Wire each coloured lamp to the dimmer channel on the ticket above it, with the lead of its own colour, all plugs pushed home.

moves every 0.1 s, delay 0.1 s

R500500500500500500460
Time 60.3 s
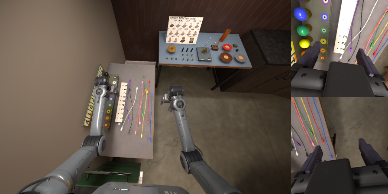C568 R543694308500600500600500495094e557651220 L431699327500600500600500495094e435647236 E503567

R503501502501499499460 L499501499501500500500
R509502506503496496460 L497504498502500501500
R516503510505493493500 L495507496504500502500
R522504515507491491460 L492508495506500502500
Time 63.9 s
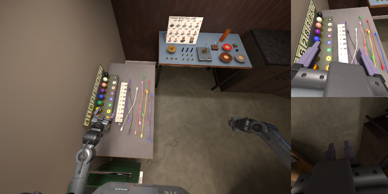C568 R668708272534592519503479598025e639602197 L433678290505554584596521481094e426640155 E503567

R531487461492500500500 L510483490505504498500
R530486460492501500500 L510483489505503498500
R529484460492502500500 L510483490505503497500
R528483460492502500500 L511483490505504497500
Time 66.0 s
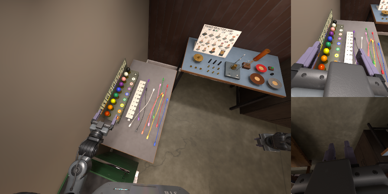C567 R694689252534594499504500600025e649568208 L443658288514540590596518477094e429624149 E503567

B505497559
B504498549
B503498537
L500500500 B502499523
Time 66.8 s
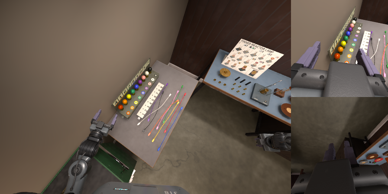C568 R692693244534594498507500600025e645572202 L442662287517540590595518474094e425628149 E503567

B503496547
B503495557
B503495565
B504495569
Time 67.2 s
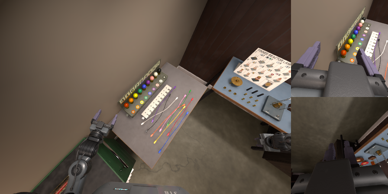C568 R691693251534594499504500600025e646572207 L440662287514540590596518477094e427628148 E503567

B504494571
B504494569
B504495565
B504495558
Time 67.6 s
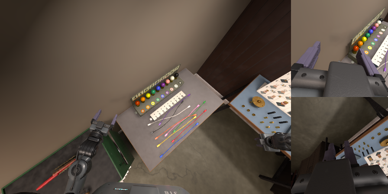C567 R688693255534594499503500600025e642571211 L436662289514540591596518478094e424628149 E503567

B503496548
B502497536
B501498523
B500499510
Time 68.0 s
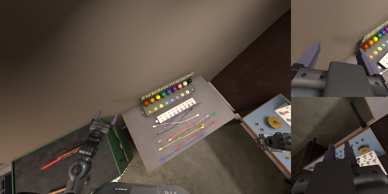C568 R692689250534594499504500600025e647567205 L441657284514540590596518477094e428623145 E503567

B500499508
B500498519
B500497534
B500495548
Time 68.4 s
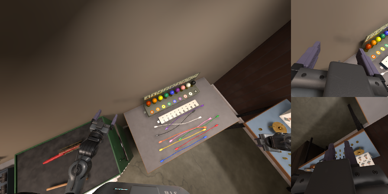C568 R692693244534594498506500600025e646571201 L441661284516540590595518475094e426627145 E503567

B500494558
B501493565
B501493569
B500493571
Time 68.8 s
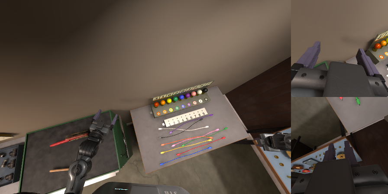C567 R692689250534594499504500600025e646568206 L441658287515540590596518476094e427624148 E503567

B500493569
B500493563
B501494556
B501495545
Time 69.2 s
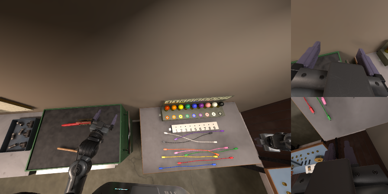C567 R685691249534594498506500600025e639569206 L435659291516540590595518475094e418625152 E503567

R500500501500500500500 B500497533
R500500500 B500499519
hold
hold
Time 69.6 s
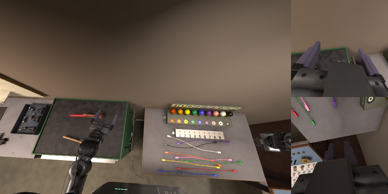C568 R692696251534594498506500600025e645574208 L441664291516540590595518475094e425630153 E503567

hold
hold
R500500500
hold
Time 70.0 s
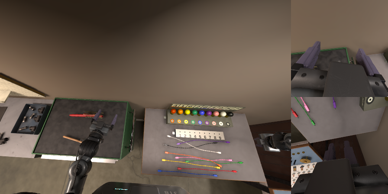C568 R692696250534594498506500600025e645574207 L441664292516540590595518475094e425630153 E503567

hold
E499500
E486501
E459502
E428503
E409503
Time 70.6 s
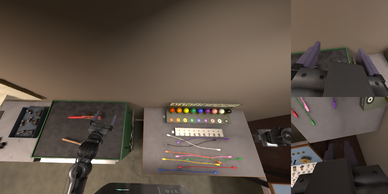C568 R690692254534594499504500600025e644570210 L438660289514540590596518477094e425626150 E500568

E410503
E432502
hold
hold
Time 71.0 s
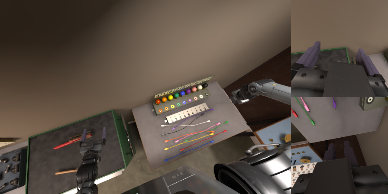C568 R672691323532594511467500594025e646569265 L425659263480540589597518514094e464625129 E478568

hold
hold
hold
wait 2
R500502500 L500502500
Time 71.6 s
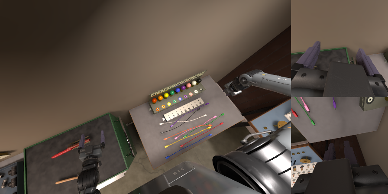C568 R663691338531594514459500591025e643569278 L423659256472540587596518523094e474625126 E475568

R500506500e500506500 L500506500e500506500
R500512500e500512501 L500512500e500514500
R500519500e500518500 L500518500e500519500
R500523500e500525499 L500523500e500520500
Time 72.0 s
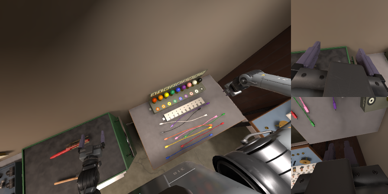C568 R663695333531594514460500592025e642573273 L422664254473540587596518521094e471629123 E475568

R500525499e501527498 L500525500e500520501
R499522500e500523499 L500522500e500520501
R500520500e500520500 L500519500e500520500
R501519500e500519501 L500519500e500520500
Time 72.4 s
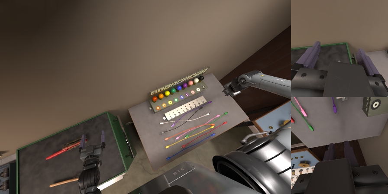C569 R665693333531594514459500591025e644571273 L424662253472540587596518522094e474625123 E475568

R500520500e500519500 L500520500e500520500
R500519500e500519500 L500520500e500520500
R500519500e500519500 L500519500e500520500
R500520500e500520500 L500520500e500520500
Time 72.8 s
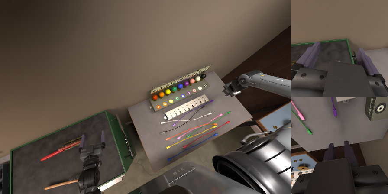C569 R664696334531594514460500591025e642574274 L422664256473540587596518522094e472628125 E475568

R499520500e500520500 L500520500e500520500
R500519500e500519500 L500519500e500520500
R501519500e500519501 L500519500e500520500
R500517500e499515502 L500517500e500520499
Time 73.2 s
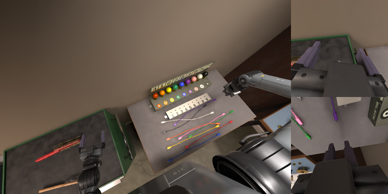C569 R664699332531594514460500592025e643577272 L423667254473540588596518521094e472631123 E475568

R499511501e499508503 L500511500e500516499
Le500507499
hold
hold
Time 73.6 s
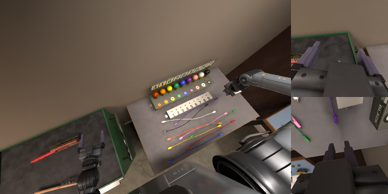C569 R663693335531594514459500591025e642571276 L422661256473540587596518522094e472628125 E475568

hold
hold
R500508499501500498500
R499518498502500496500
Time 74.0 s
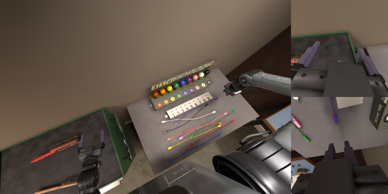C569 R663693336532594514459500591025e642571276 L422662256473540587596518522094e472628125 E475568

R498529497503500494500e501535489
R498535497503500492500e497542490
R498538498504500492500
R498537498504500492500
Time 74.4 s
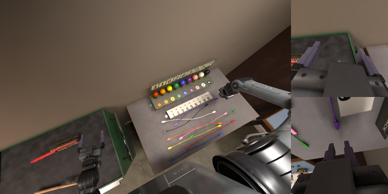C569 R663706334540590518459500591025e642586272 L422661256473540587596518522094e472628125 E475568

R499530498503500493500
R499521500502500495500
R501510500
hold
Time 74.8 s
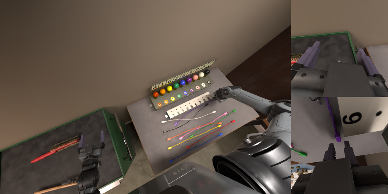C569 R662718334548585521459500591025e638601269 L422661256473540587596518522094e472628125 E475568

R501500500
hold
hold
hold
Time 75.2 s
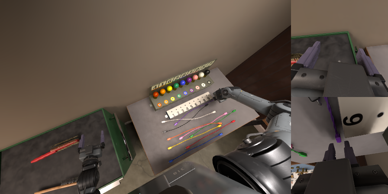C569 R662718334548585521459500591025e638601269 L422661256473540587596518522094e472628125 E475568

R500507500
R500515500
R499516499
R499511500501499499500
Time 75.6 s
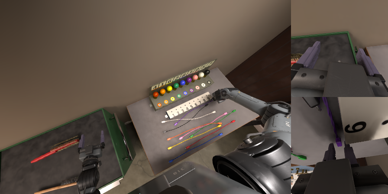C569 R662723334548585521459500591025e636604269 L422661256473540587596518522094e472628125 E475568

R500505500
R500502500500500500500
hold
R500500500
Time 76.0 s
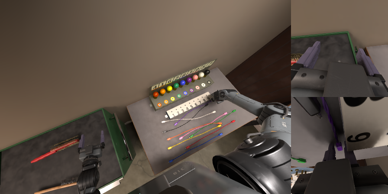C569 R662725334549585522459500591025e635607268 L422661256473540587596518522094e472628125 E475568

R500500500500500500474
hold
hold
hold
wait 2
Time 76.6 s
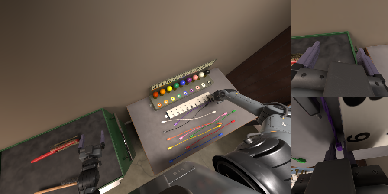C569 R662725334549585522459500591014e635607268 L422661256473540587596518522094e472628125 E475568

hold
hold
R499489499499503503500
R498476497497506507500
R496465496496508510500
